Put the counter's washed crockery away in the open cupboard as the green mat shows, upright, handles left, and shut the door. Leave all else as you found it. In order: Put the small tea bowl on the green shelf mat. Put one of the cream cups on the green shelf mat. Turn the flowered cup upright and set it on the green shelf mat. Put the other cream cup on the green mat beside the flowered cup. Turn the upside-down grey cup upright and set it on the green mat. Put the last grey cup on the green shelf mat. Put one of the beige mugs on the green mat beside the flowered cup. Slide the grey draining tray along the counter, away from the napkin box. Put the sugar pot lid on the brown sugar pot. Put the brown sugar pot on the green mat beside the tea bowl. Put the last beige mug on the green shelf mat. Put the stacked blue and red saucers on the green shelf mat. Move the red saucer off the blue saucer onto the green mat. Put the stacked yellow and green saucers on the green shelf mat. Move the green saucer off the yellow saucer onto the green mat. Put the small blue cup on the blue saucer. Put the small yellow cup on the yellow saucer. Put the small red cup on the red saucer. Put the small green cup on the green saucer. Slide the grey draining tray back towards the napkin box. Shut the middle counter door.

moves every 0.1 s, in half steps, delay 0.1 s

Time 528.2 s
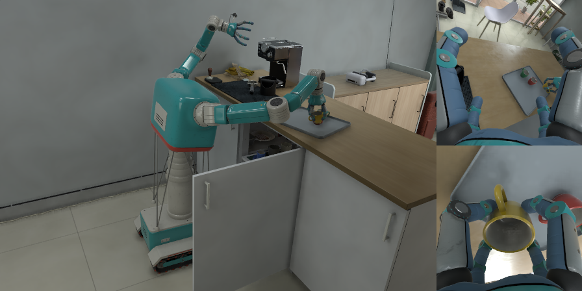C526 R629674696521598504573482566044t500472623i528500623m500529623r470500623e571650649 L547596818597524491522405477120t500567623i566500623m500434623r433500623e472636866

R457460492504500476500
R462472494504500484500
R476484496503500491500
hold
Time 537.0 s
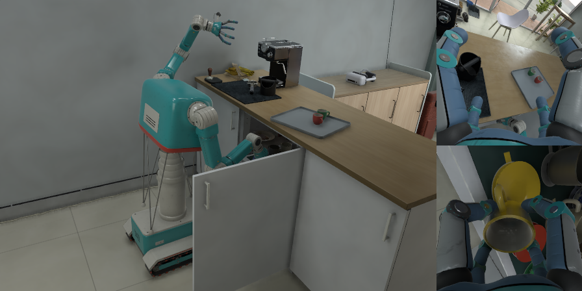C526 R579769751543582537582482446044t500472622i528500623m500530623r470500623e503748685 L524596823597524502524405479120t500567623i566500623m500434623r433500623e445636863

Ri481499493m499481493r520499493
R501498501499500501500i481499493m499481493r520499493 B500500500
R509502508494500506500i481499493m499481493r520499493
R519508515490500510500i481499493m499481493r520499493
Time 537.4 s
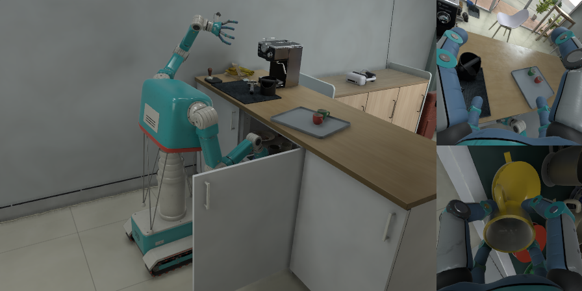C526 R579770751542583537582482446044t500472622i528500623m500530623r470500623e504748686 L524596823597524502524405479120t500567623i566500623m500434623r433500623e445636863

R526512522488502516500i481499493m499481493r520499493
R533516526483502520500i481499493m499481493r520499493
R532514528481500523500i481499493m499481493r520499493
R529512525479500524500i481499493m499481493r520499493
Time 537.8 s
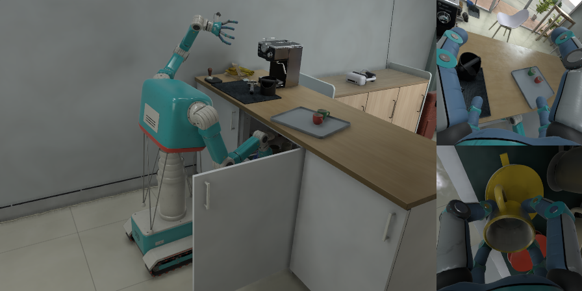C526 R585774756531591527584487447044t500472622i528500623m500530623r470500623e514744693 L524596823597524502524405479120t500567623i566500623m500434623r433500623e445636863

R527510521479500524500i481499493m499481493r520499493
R522506518479500524500i481499493m499481493r520499493
R517504514481500523500i481499493m499481493r520499493
R513502513481500520500i481499493m499481493r520499493
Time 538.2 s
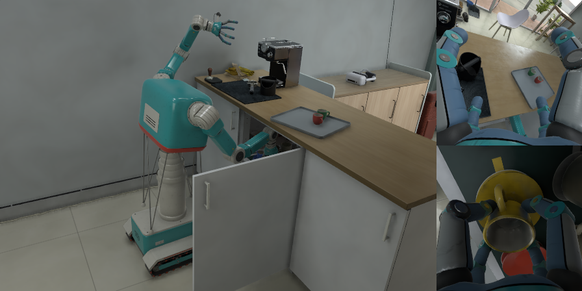C526 R590776760513598512586495448044t500472622i528500623m500530623r470500623e527734704 L524596823597524502524405479120t500567623i566500623m500434623r433500623e445636863

R510502507483500517500i481499493m499481493r520499493
R506502503487500513500i481499493m499481493r520499493
R501504501492500509500i481499493m499481493r520499493
Ri481499493m499481493r520499493
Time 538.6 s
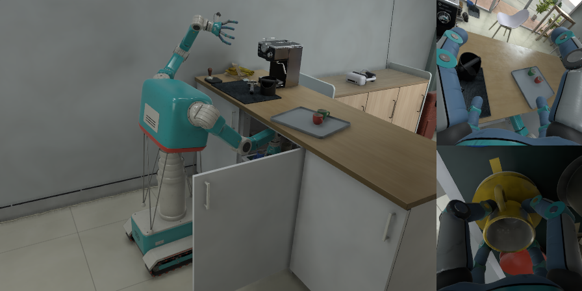C526 R591778761501600500586499449044t500472622i528500623m500530623r470500623e537722712 L524596823597524502524405479120t500567623i566500623m500434623r433500623e445636863

R500500500i481499493m499481493r520499493
R500498500501500501500i481499493m499481493r520499493
Ri481499493m499481493r520499493
R499498499500500500500t500513495i481499492m499481493r519499493
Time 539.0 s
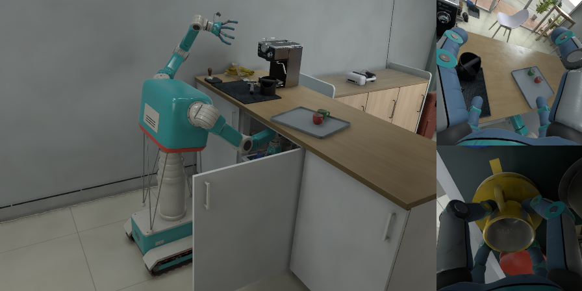C526 R591778762500600500586500449044t500472622i528500623m500530623r470500623e538721713 L524596823597524502524405479120t500567623i566500623m500434623r433500623e445636863

Ri481499492m499481493r519499493
Ri481499493m499481493r520499493
Ri481499493m499481493r520499493
R499502501i481499493m499481493r520499493
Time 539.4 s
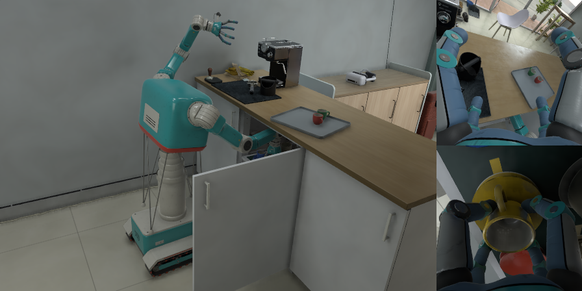C526 R591778761500600500586500449044t500472622i528500623m500530623r470500623e537722712 L524596823597524502524405479120t500567623i566500623m500434623r433500623e445636863

R500504500i481499493m499481493r520499493
R499496499i481499493m499481493r520499493
Ri481499493m499481493r520499493
Ri481499493m499481493r520499493
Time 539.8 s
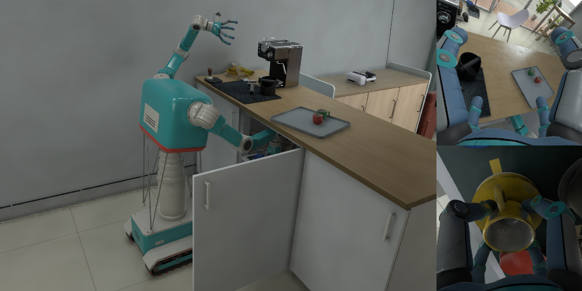C526 R591778761500600500586500449044t500472622i528500623m500530623r470500623e538722713 L524596823597524502524405479120t500567623i566500623m500434623r433500623e445636863

Ri481499493m499481493r520499493
Ri481499493m499481493r520499493
Ri481499493m499481493r520499493
Rt500510497i486499496m499486496r514499496
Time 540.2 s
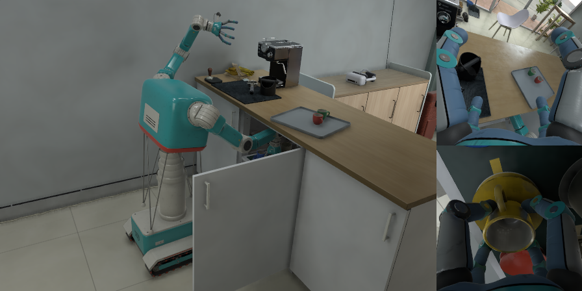C526 R591778761500600500586500449044t500472622i528500623m500530623r470500623e537722712 L524596823597524502524405479120t500567623i566500623m500434623r433500623e445636863

Rt500503499i496500499m500496499r504500499
Rt500499500i501500500m500501500r499500500
Rt500498500i502500500m500502500r498500500
Rt500497500i503500500m500503500r497500500
Rt500496500i505500500m500504500r496500500
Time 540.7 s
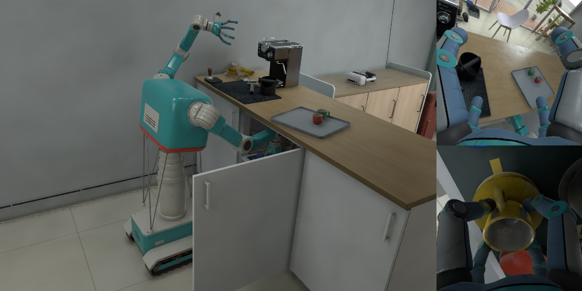C526 R591778761500600500586500449049t500470623i530500623m500532623r468500623e537722712 L524596823597524502524405479120t500567623i566500623m500434623r433500623e445636863

Rt500490500i511500500m500510500r490500500
Rm500508500r492500500
hold
hold
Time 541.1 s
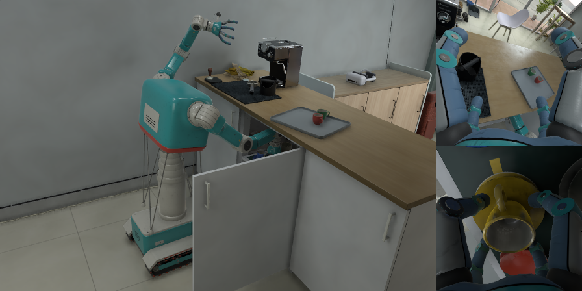C526 R591778761500600500586500449065t500461623i539500623m500540623r460500623e537722712 L524596823597524502524405479120t500567623i566500623m500434623r433500623e445636863

R500498500501500499500
R499496499506500494500
R497494497510500487500
R496494499515500481500
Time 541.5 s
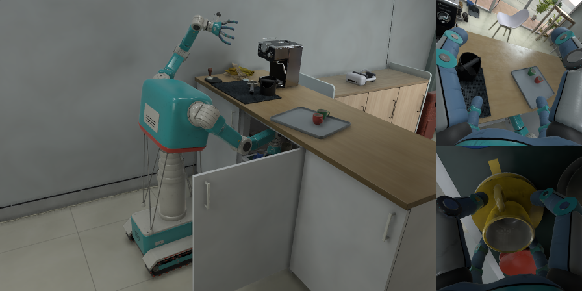C526 R591778761503600503586499449068t500459623i541500623m500541623r459500623e537723712 L524596823597524502524405479120t500567623i566500623m500434623r433500623e445636863

R496492499518500478500
R496490496521500476500
R494486494522500474500
R491482494522500474500
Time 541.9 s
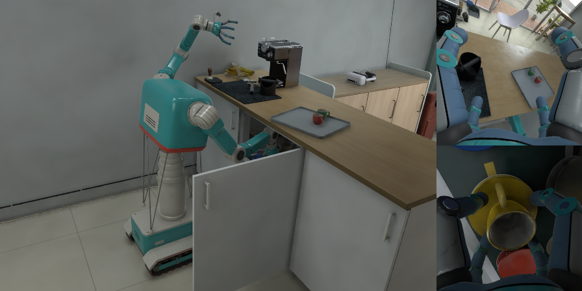C526 R591776761520597517585492448068t500459623i541500623m500541623r459500623e528733705 L524596823597524502524405479120t500567623i566500623m500434623r433500623e445636863

R487480490522500474500
R478478482521500476500
R470478474517500480500
R458480465514500483500
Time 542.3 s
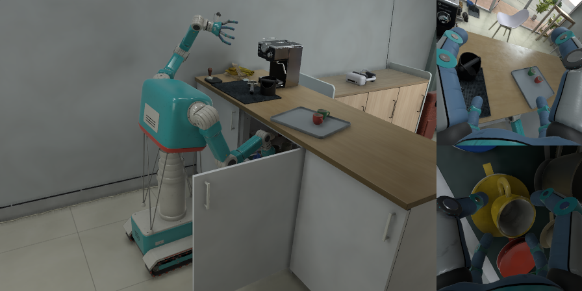C526 R588772759537588531583485446068t500459623i541500623m500541623r459500623e517741697 L524596823597524502524405479120t500567623i566500623m500434623r433500623e445636863

R453482460511500488500
R457486464508500491500
R467490474506500494500
R481494485
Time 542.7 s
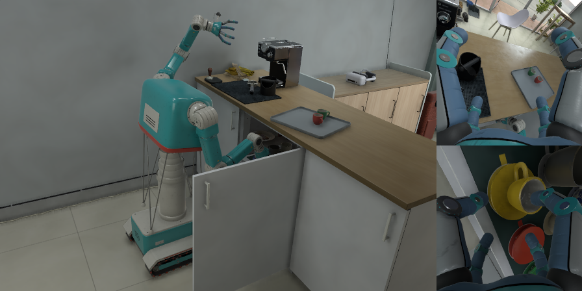C526 R579769751544582538581482445068t500459623i541500623m500541623r459500623e504747688 L524596823597524502524405479120t500567623i566500623m500434623r433500623e445636863

hold
hold
hold
B499500500
B491500497
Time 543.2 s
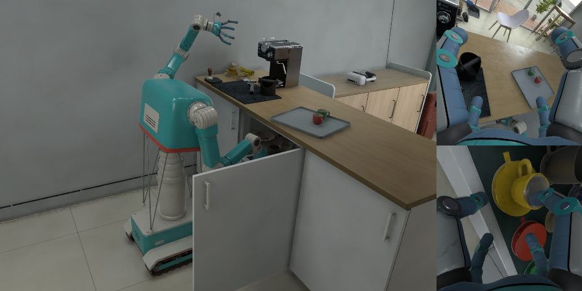C526 R578769750544581538581482445068t500459623i541500623m500541623r459500623e501748686 L524596823597524502524405479120t500567623i566500623m500434623r433500623e445636863

B479500494
B465500488
B454501482
B446501478
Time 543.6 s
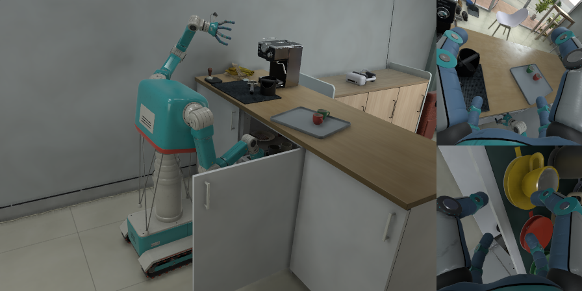C526 R571769745544581538581482444068t500459623i541500623m500541623r459500623e493748681 L518596819597524501524405479120t500567623i566500623m500434623r433500623e438636859

R499498499 B441501478
B439500477
L497496497 B442500477
B448500476
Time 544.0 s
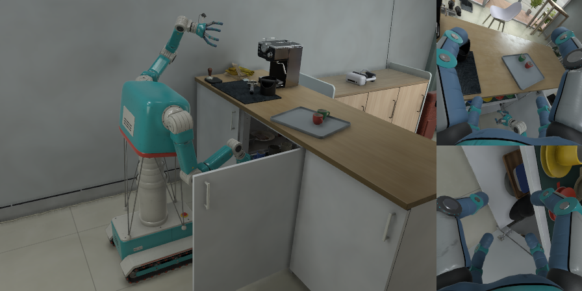C526 R550769727546581536578482441068t500459623i541500623m500541623r459500623e470748667 L500596803597524497523405478120t500567623i566500623m500434623r433500623e422636847

R501498499 B459499478
B472499481
B486499482
R501500501
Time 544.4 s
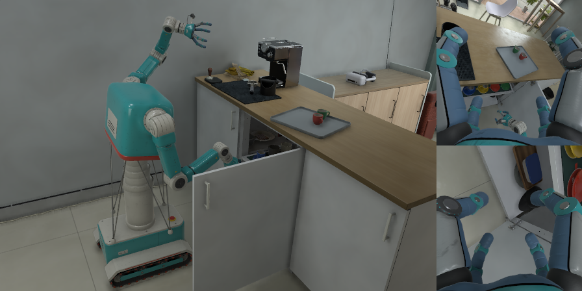C526 R534769714548581534576481438068t500459623i541500623m500541623r459500623e451748656 L486595792597524493522405477120t500567623i566500623m500434623r433500623e411636838

L503500503
hold
R496494499
hold
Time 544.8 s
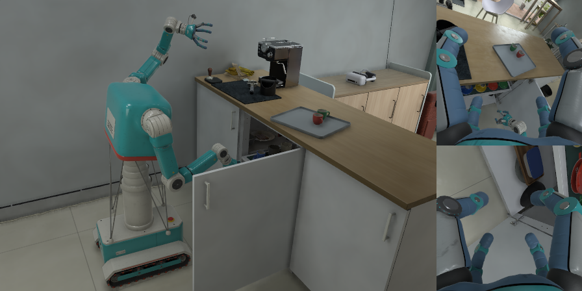C526 R534769712548581533575482436068t500459623i541500623m500541623r459500623e450748656 L488596790597524492522405477120t500567623i566500623m500434623r433500623e413636838

hold
hold
hold
B500500500
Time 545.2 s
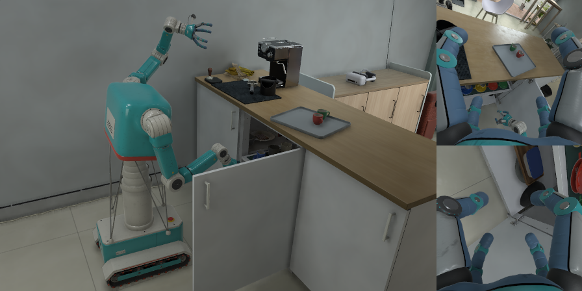C526 R534769711548581533575482436068t500459623i541500623m500541623r459500623e450748656 L488596790597524492522405477120t500567623i566500623m500434623r433500623e413636838

R500492506500498500500
R505484515501494499500e517498497
R508474527501488496500e531494494
R511466538501482496500e547492492
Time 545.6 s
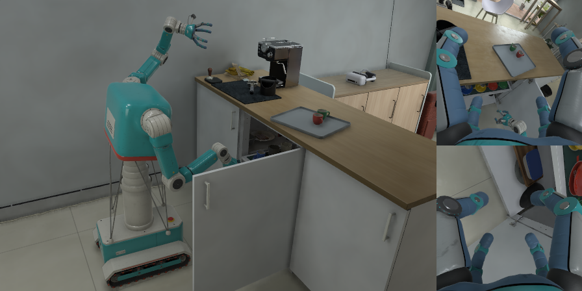C526 R534768713548581534576482438068t500459623i541500623m500541623r459500623e452748656 L488596790597524492522405477120t500567623i566500623m500434623r433500623e413636838

R511456546501476496500e561486492
R511450552500472494500e572480492
R511442555497468494500e582470490
R509438554494466494500e593460490
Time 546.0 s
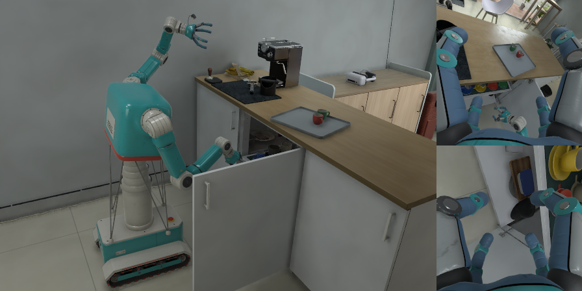C526 R536759723544579542585479451068t500459623i541500623m500541623r459500623e464745654 L488596790597524492522405477120t500567623i566500623m500434623r433500623e413636838

R509434548491464494500e600448488
R509434537486464495500e603436488
R513434524483466495500e604422487
R519432510479468496500e602410484
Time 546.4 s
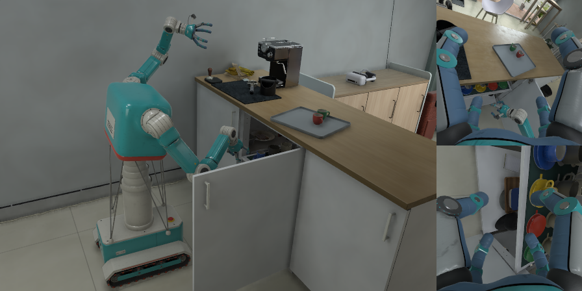C526 R539746733536581547593472476068t500459623i541500623m500541623r459500623e485734652 L488596790597524492522405477120t500567623i566500623m500434623r433500623e413636838

R524430493474474498500e596396484
R529424478472480498500e589384480
R535420461470486499500e577376477
R540412447472492500500e565370473
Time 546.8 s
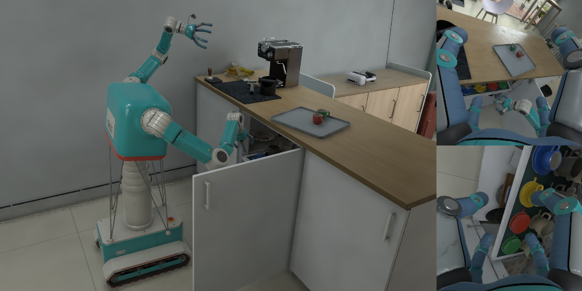C526 R544731733530588538595467500068t500459623i541500623m500541623r459500623e506712648 L488596790597524492522405477120t500567623i566500623m500434623r433500623e413636838

R540404436473498502500e550368468
R537402427475504503500e535370467
R534396422479508505500e521374464
R530392417483512506500e508380457
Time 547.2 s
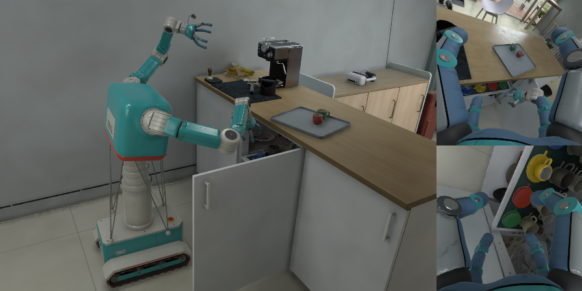C526 R552713719528594520595469509068t500459623i541500623m500541623r459500623e517684642 L488596790597524492522405477120t500567623i566500623m500434623r433500623e413636838

R520396419487514507500e498394459
R513400421492516509500e491406461
R506406425494516509500e485418461
R499416432497516509500e480430461
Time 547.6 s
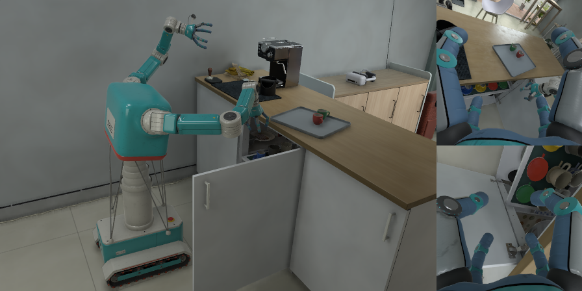C526 R557688699524597507597476501068t500459623i541500623m500541623r459500623e516656631 L488596790597524492522405477120t500567623i566500623m500434623r433500623e413636838

R496426441502514507500e481440468
R493440449502510507500e481454471
R492454462503508506500e484468476
R494462472503506503500e488476483
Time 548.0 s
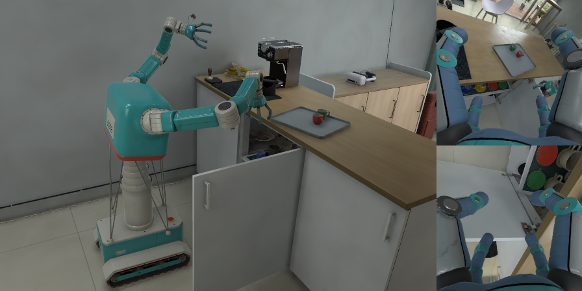C526 R557675688520598505598481492068t500459623i541500623m500541623r459500623e513647625 L488596790597524492522405477120t500567623i566500623m500434623r433500623e413636838

R494478483501504501500e493486490
R497490494
R499496499
R499498499
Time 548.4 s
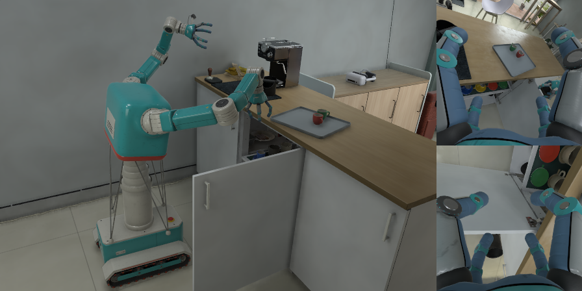C526 R556670684518598506598482489068t500459623i541500623m500541623r459500623e511644622 L488596790597524492522405477120t500567623i566500623m500434623r433500623e413636838

hold
hold
B504500500
B513500500
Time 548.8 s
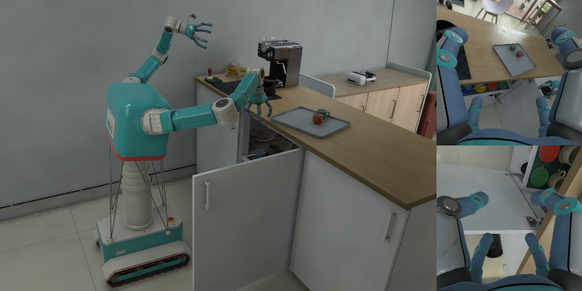C526 R556670684518598506598482489068t500459623i541500623m500541623r459500623e511644622 L488596790597524492522405477120t500567623i566500623m500434623r433500623e413636838

B524500500
B534500501
B543500503
B551500503
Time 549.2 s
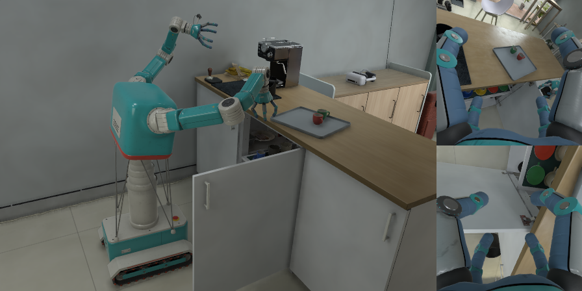C526 R564671687519598506598482488068t500459623i541500623m500541623r459500623e519644626 L497596794597524491522405477120t500567623i566500623m500434623r433500623e423636842

B558500503
B562500503
B566501503
B568501502
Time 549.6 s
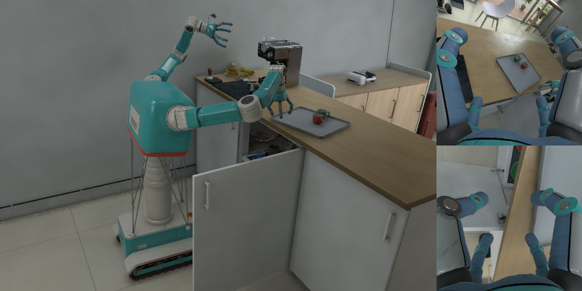C526 R586670697519598506598482488068t500459623i541500623m500541623r459500623e541644636 L519596804597524491522405477120t500567623i566500623m500434623r433500623e445636852

B568501502
B565501501
B561501501
B554501500
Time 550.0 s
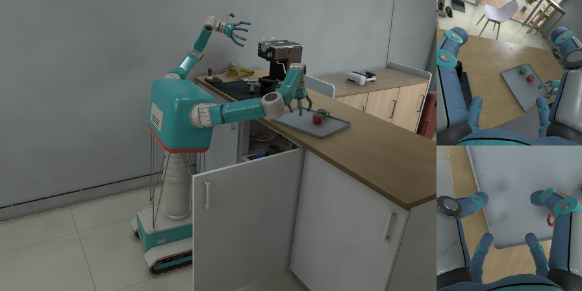C526 R613671710518598506598482489068t500459623i541500623m500541623r459500623e568644648 L545596816597524491522405477120t500567623i566500623m500434623r433500623e470636864

B547501499
B537501499
B528501498
B516501498
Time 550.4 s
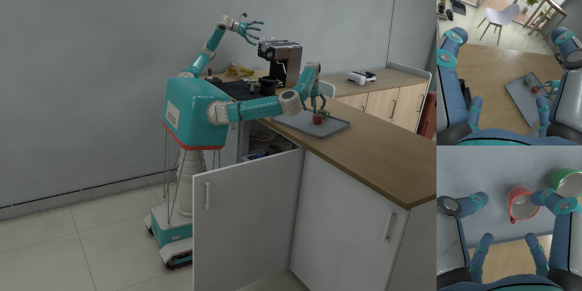C526 R631671719518598506598482489068t500459623i541500623m500541623r459500623e586644657 L563596825597524492522405477120t500567623i566500623m500434623r433500623e488636873

hold
hold
hold
hold
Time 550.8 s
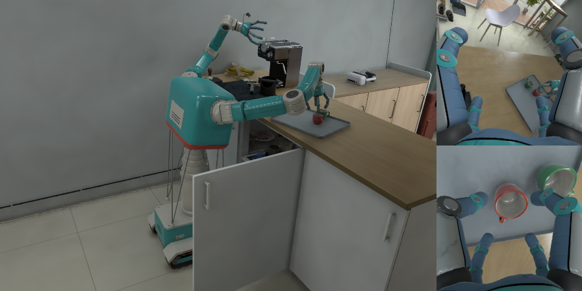C526 R635670720519598506598482489068t500459623i541500623m500541623r459500623e590644659 L567596826597524492522405477120t500567623i566500623m500434623r433500623e492636874

hold
hold
hold
hold
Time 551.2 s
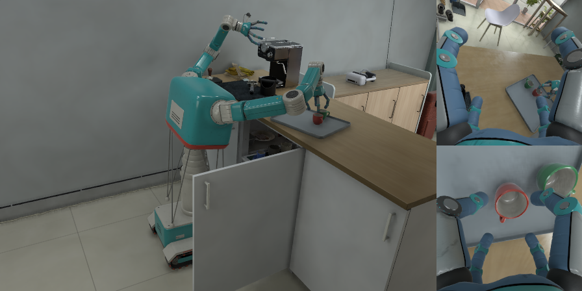C526 R635670720518598506598482489068t500459623i541500623m500541623r459500623e590644658 L567596826597524491522405477120t500567623i566500623m500434623r433500623e492636874

R500498500499492499500t500498500i501500500m500502500r498500500 B500500500
R500498500497484500500t500497500i502500500
R501498501496478499500m500502500r498500500
R503498503496472499500
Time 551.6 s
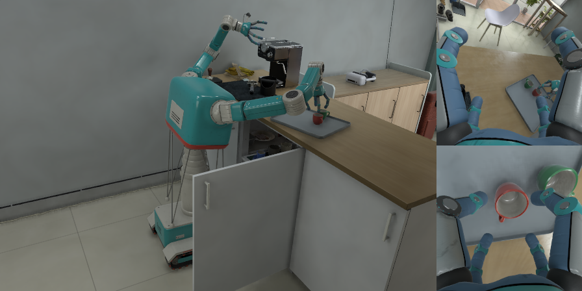C526 R635671720518598506598482495070t500458623i542500623m500542623r458500623e590644658 L567596826597524491522405477120t500567623i566500623m500434623r433500623e492636874

R504498501494468497500
R504498501494468497500
R503498503494468497500
R503500503494466497500
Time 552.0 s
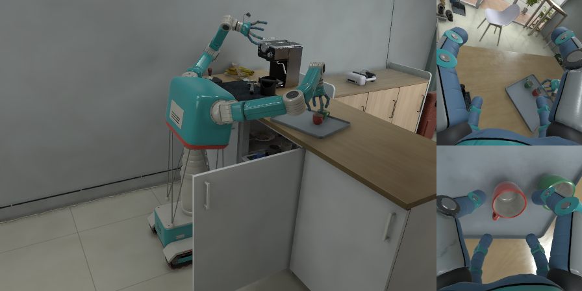C526 R636671720519598506597481517072t500457623i543500623m500543623r457500623e590644659 L567596826597524491522405477120t500567623i566500623m500434623r433500623e492636874

R504500501494466497500
R504500501493466499500
R503504503493468502500
R501510501494472503500
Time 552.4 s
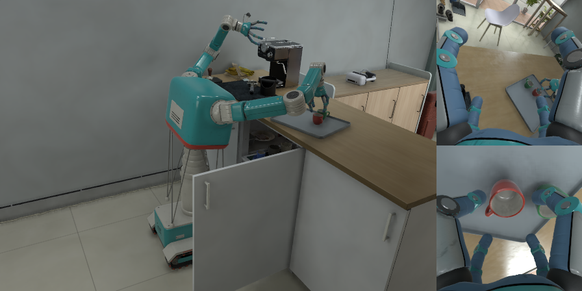C526 R637671721518598506589481542073t500457623i543500623m500543623r457500623e591645660 L567596826597524491522405477120t500567623i566500623m500434623r433500623e492636874

R503518500494480506500
R503524500494486509500
R501532501496492513500
R500536500495498514500
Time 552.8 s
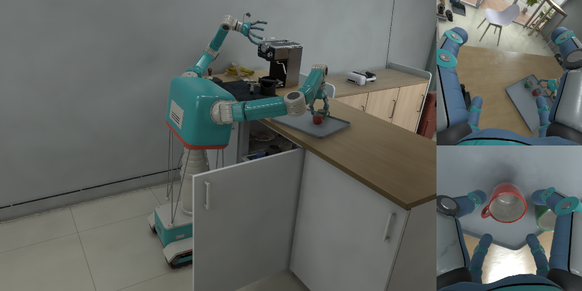C526 R638677721512599504581488557073t500457623i543500623m500543623r457500623e593648663 L567596826597524491522405477120t500567623i566500623m500434623r433500623e492636874

R499536499495500514500
R497532500496500513500e503508508
R499524499497502509500
R499516499497500506500
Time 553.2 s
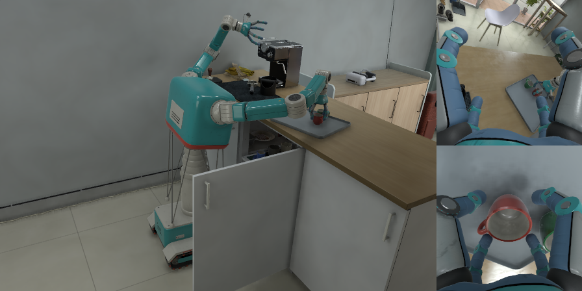C526 R638684721503600501582497558073t500457623i543500623m500543623r457500623e594650665 L567596826597524491522405477120t500567623i566500623m500434623r433500623e492636874

R500508500
hold
hold
hold
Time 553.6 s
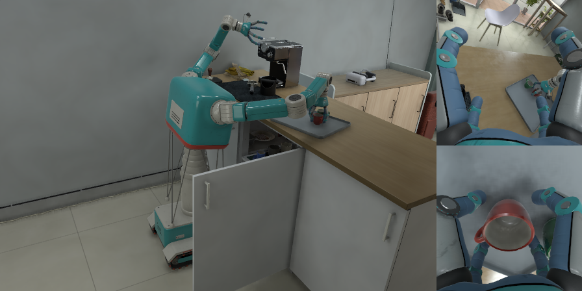C526 R638687721500600500582500558073t500457623i543500623m500543623r457500623e594651666 L567596826597524491522405477120t500567623i566500623m500434623r433500623e492636874

Rt500505500i495500500m500495500r505500500
hold
Ri495500500m500495500r505500500
Rt500505500i495500500m500495500r505500500
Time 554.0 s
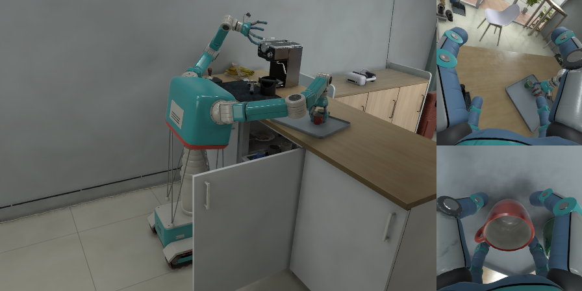C526 R638687721500600500582500558065t500461623i540500623m500539623r461500623e594651666 L567596826597524491522405477120t500567623i566500623m500434623r433500623e492636874

Ri495500500m500495500r505500500
Rt500504500i495500500m500495500r505500500
Rt500504500i494500500m500495500r505500500
Rt500504500i494500500m500495500r505500500
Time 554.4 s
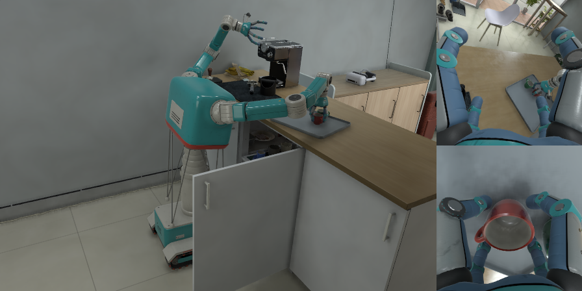C526 R638686721500600500582500558055t500465623i534500623m500534623r466500623e594651666 L567596826597524491522405477120t500567623i566500623m500434623r433500623e492636874

Rt500504500i494500500m500495500r505500500
Rt500504500i494500500m500495500r505500500
Rt500502500i499500499m500495500r501500500
Rt500503499i494500498m500495498r505500498
Rt500508498i486500495m500487496r513500496
Rt500513495i479500492m500481492r521500492
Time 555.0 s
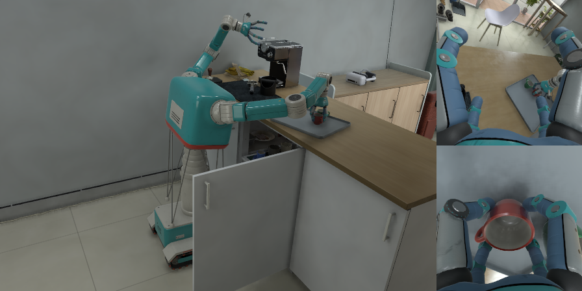C526 R638686721500600500582500558047t500469623i530500623m500529623r469500623e594651666 L567596826597524491522405477120t500567623i566500623m500434623r433500623e492636874

Rt500514495m500481492
Ri480500492
hold
Rm500482493
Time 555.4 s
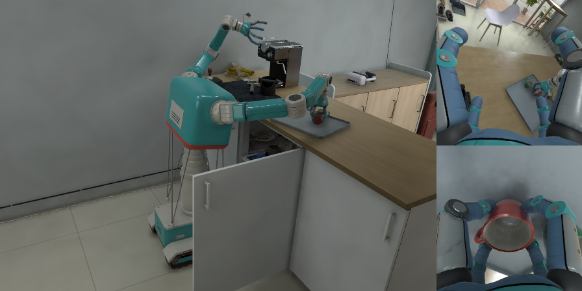C526 R638687721500600500582500558044t500470622i528500623m500528622r471500623e594651666 L567596826597524491522405477120t500567623i566500623m500434623r433500623e492636874

hold
R497492500
R497484500501500499500
R497472500504500493500
